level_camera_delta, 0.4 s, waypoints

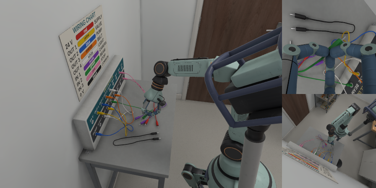R 17 690 657, -33 89 -33, -94 -27 21, 3, tips 0 -9 132, 9 5 128, -7 7 133. Base. Camera 829, -1 64 77, 100 2 0

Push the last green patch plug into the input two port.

R489474620497547505497t500507496i498499499m509492493 B500500500
